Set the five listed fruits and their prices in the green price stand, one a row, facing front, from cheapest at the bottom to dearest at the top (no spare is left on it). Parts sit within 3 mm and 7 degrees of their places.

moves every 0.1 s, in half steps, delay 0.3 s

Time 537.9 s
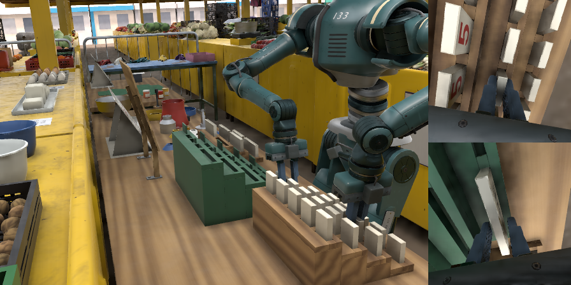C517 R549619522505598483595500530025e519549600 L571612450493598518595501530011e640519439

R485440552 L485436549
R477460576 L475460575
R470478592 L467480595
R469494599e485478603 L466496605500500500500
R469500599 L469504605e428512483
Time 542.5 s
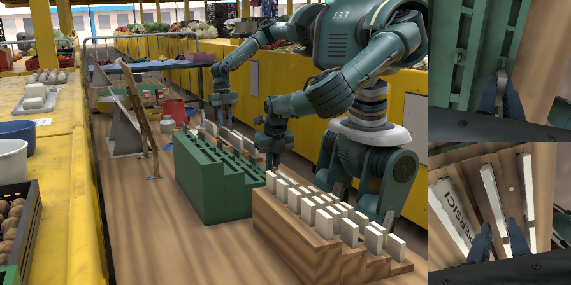C517 R509605650506599484595499530025e561518697 L541620551495598517595500530011e562546471

hold
L500502500500500500514
hold
hold
hold
L500494500
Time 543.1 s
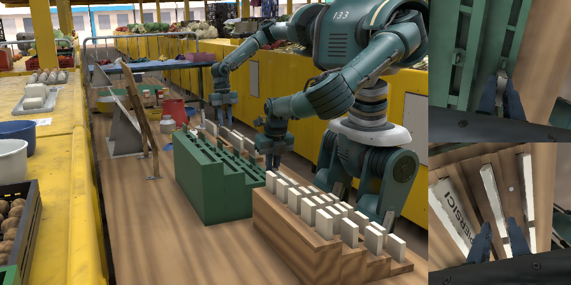C517 R509605650506599484595499530025e561518697 L541620551494598517595500530015e562547471

L500484500
L500466500
L500442497
L504432484e496456480
L511438461
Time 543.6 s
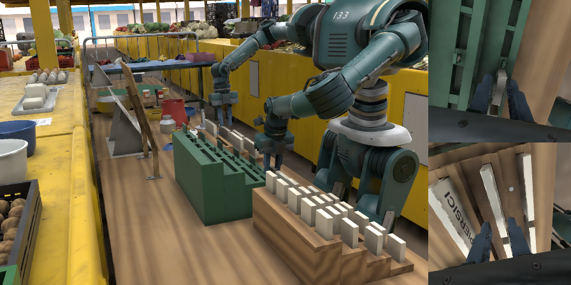C517 R509605650506599484595499530025e561518697 L541618550495598517595500530025e562545470

L517452440
L523470421
L529486410499500499500
L530498405
L527502405
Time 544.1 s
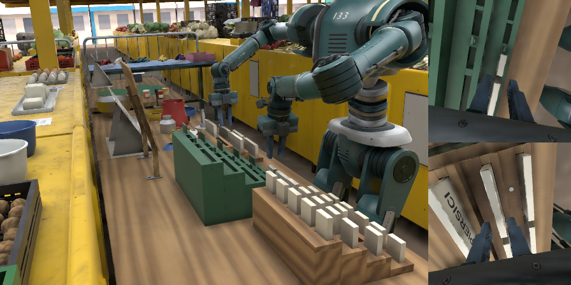C517 R509605650506599484595499530025e561518697 L543603543494598517595500530025e566536462

L527502405
L528502407
L528502407e599474463
L529504410e594470472
L526508418e584480482
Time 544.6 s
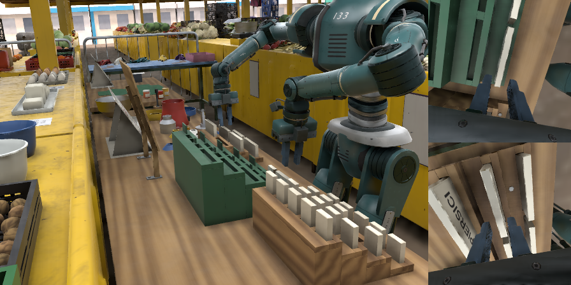C517 R509605650506599484595500530025e561518697 L552602514494598517595500530025e595529441

L520512434
L512514457
L506512478
hold
hold
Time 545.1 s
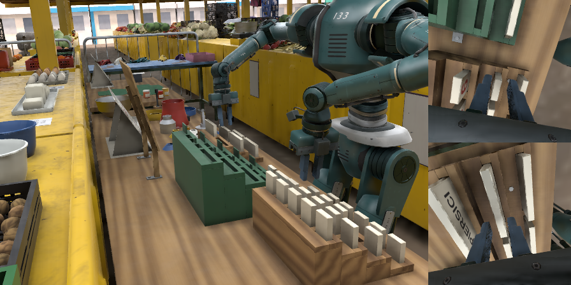C517 R509605650506599484595499530025e561518697 L558604493494598517595501530025e615524437

L500502500
hold
L500510500
L500532500
L500546500500500500495
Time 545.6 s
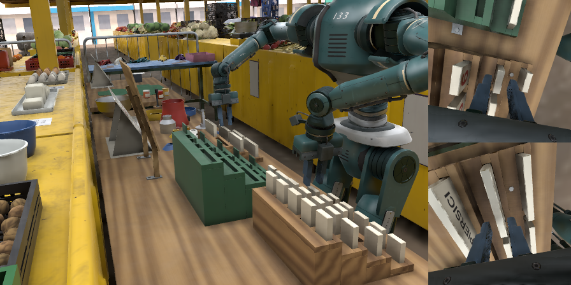C517 R509605650506599484595499530025e561518697 L559605491494598517595501530025e616524437

L500540500
L500524500
L500510500
hold
hold
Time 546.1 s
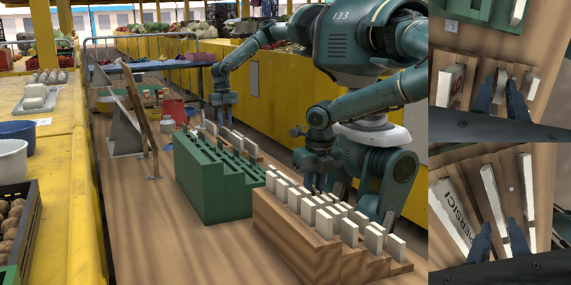C517 R509605650506599484595499530025e561518697 L559614491494598517595500530020e613527437

L500500500500500500480
hold
hold
hold
L500494500
L500482500
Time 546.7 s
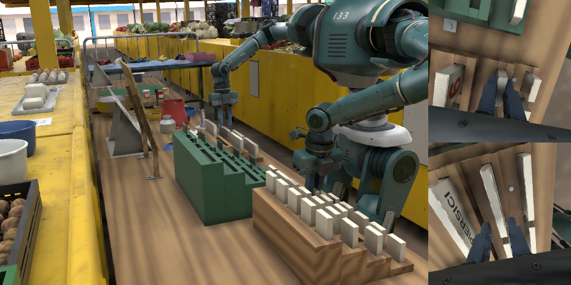C517 R509605650506599484595499530025e561518697 L558614491494598517595501530011e613528437

L497466503
L495446512
L491438530
L483446557e453490503
L475464580e418500512
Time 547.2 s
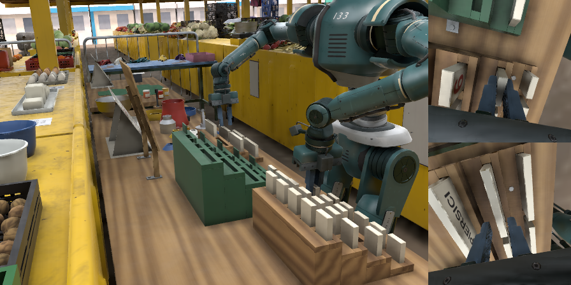C517 R509605650506599484595499530025e561518697 L558610491494598517595501530011e614526437

L471482590e401510523
L469492596e393518535
L470496598e393522546
L472498596e399522554
L470500598e402518562
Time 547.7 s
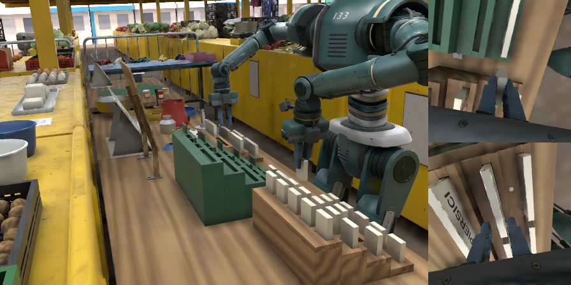C517 R509605650506599484595499530025e561518697 L553598508495599516595500530011e599525440

L470500598e408514568
L470498598
L470500598
L472504596
L473512592
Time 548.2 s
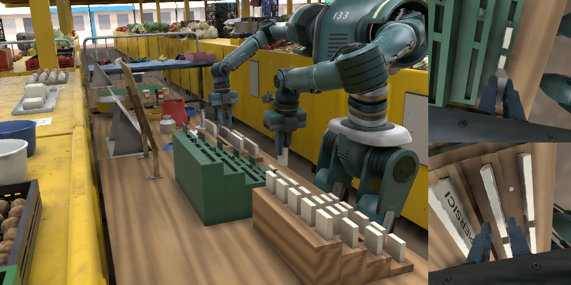C517 R509606650506599484595499530025e561518697 L545598538495599516595500530011e566532460

L474528582
L482546562
L490562534
L495562512
L499546501
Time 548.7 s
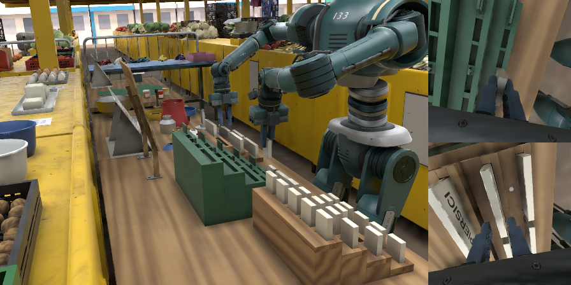C517 R509605650506599484595499530025e561518697 L537602563495599516595500530011e552539482

L501526499
L501512499
hold
hold
hold
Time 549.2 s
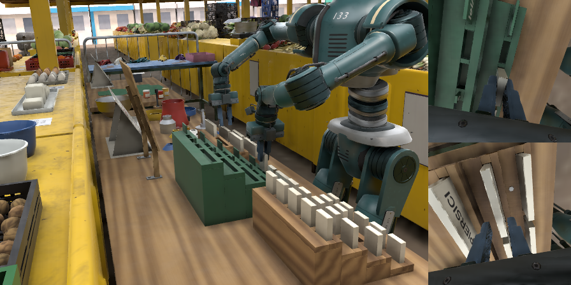C517 R509605650506599484595499530025e561518697 L536614565495598517595500530011e553544484

L501504499
L501510499
L501518499
L500522500
L500520500
L500514500500500500514
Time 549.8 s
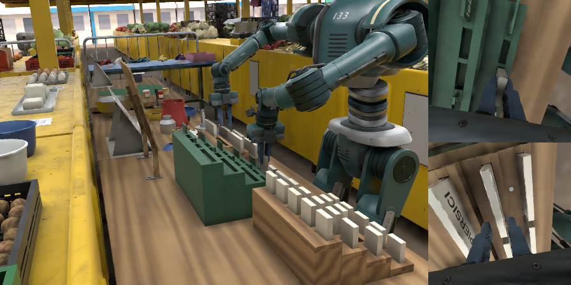C517 R509605650506599484595499530025e561518697 L536616565495598517595500530011e554546484

L500508500
hold
hold
L500496500
L500486500
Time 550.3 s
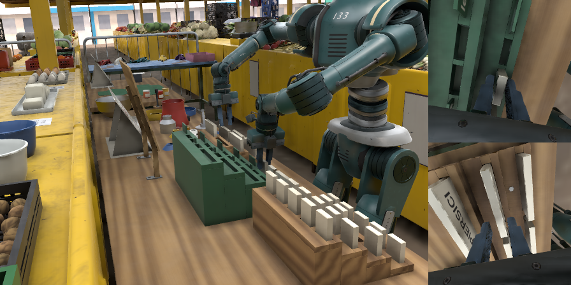C517 R509605650506599484595499530025e561518697 L536620565495598517595500530025e554547485

L500468500
L499442499
L500420492e489452482
L504420469
L507432442
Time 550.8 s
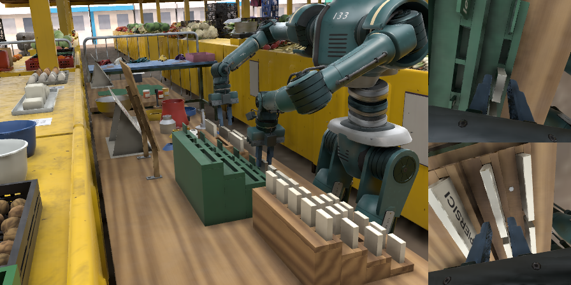C517 R509605650506599484595499530025e561518697 L537615565495598517595500530025e553544483

L512456416
L514474399
L514486393
L515492392
L516494390
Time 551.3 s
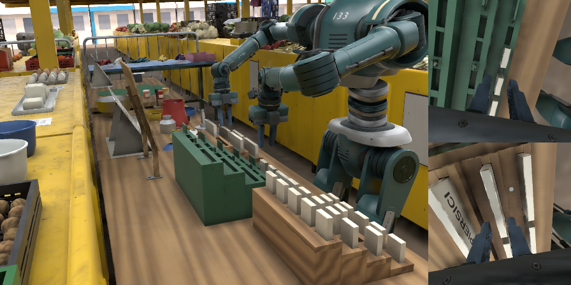C517 R509605650506599484595499530025e561518697 L539598550494598517595500530025e561533466

L515494392
L516494393e594474439
L515494392e597472448
L515494392
L515496392
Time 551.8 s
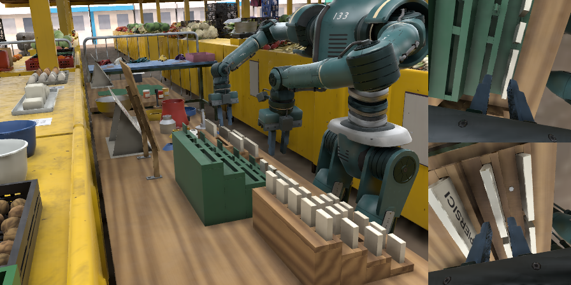C517 R509605650506599484595500530025e561518697 L542595520494598517595500530025e585527445

L515494392
L515496392
L514502399500500500500
L513510409
L509518437
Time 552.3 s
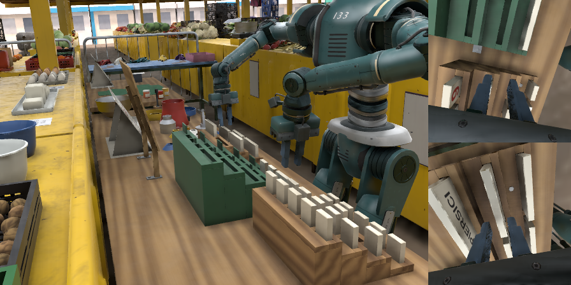C517 R509605650506599484595500530025e561518697 L547593490494598517595501530025e611522437

L504522469
L502514489
L500504497
hold
hold
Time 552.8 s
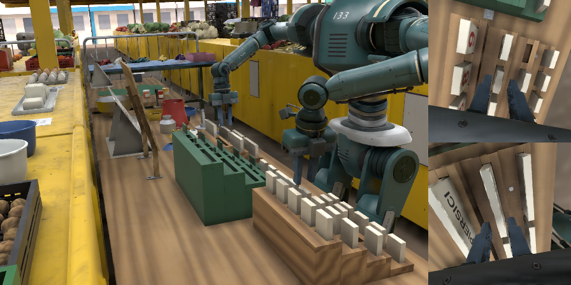C517 R509605650506599484595499530025e561518697 L549597473494598517595501530025e619522437

hold
L500524503
L500546503500500500495
L500546503
L501532501
L500516500
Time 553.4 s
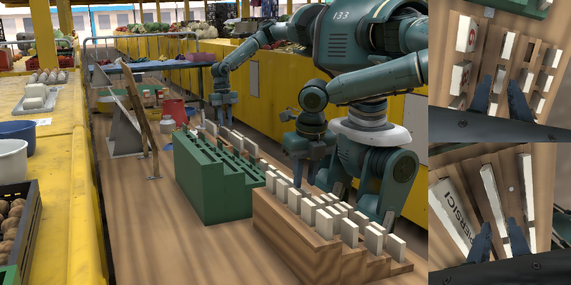C517 R509605650506599484595500530025e561518697 L549601473494598517595501530025e618523437

hold
hold
L500500500500500500480
hold
hold
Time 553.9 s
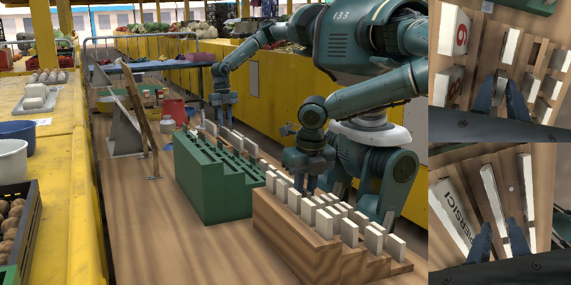C517 R509605650506599484595499530025e561518697 L549607473494598517595501530020e617525437

hold
L500496500
L500486500
L500470500
L500444500e514476497
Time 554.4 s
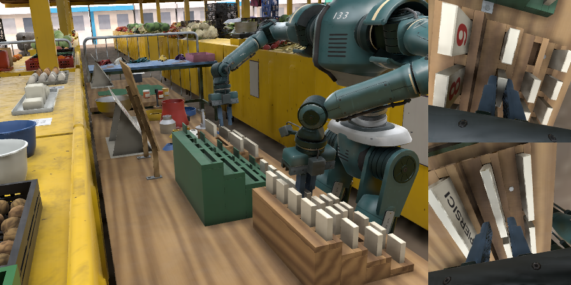C517 R509605650506599484595499530025e561518697 L549607473494598517595501530011e617525437

L497422503
L497420519
L495434541
L489458568
L483480590
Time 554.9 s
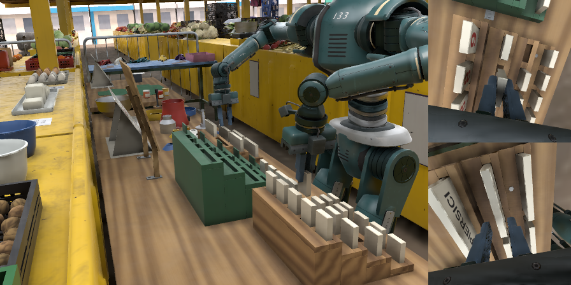C517 R509605650506599484595499530025e561518697 L549593474494598517595501530011e619521436

L482496603
L482506606
L483510604e405504524
L483510604e402506533
L483510604e403512541
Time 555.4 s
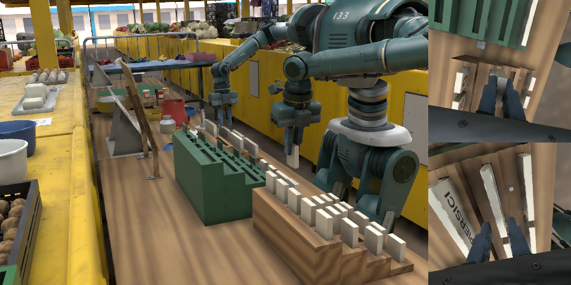C517 R509605650506599484595499530025e561518697 L545585499495598517595500530011e602521439

L483512604
L483512604
L483510604
L483510604
L483510604
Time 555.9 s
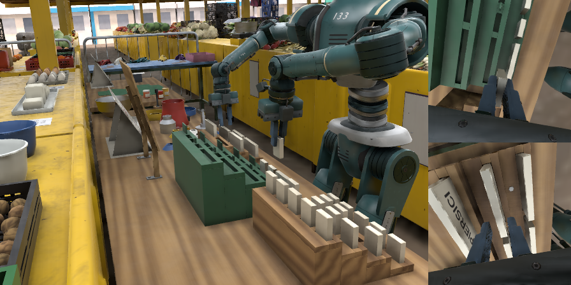C517 R509605650506599484595499530025e561518697 L540588528495598517595500530011e574524451

L483510604e432512584
L483512604e438510592
L483516601
L485524597
L488540584
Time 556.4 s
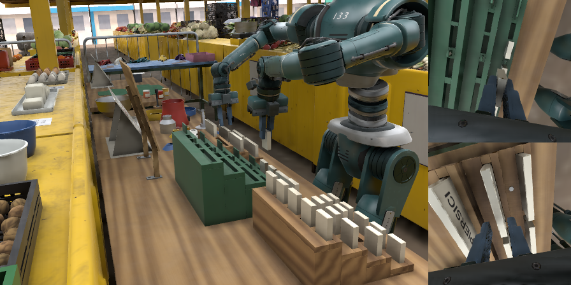C517 R508605650506599484595500530025e561518697 L536592557495598517595500530011e554528475

L490558564
L493574534
L498580509
L501564499
L501540499
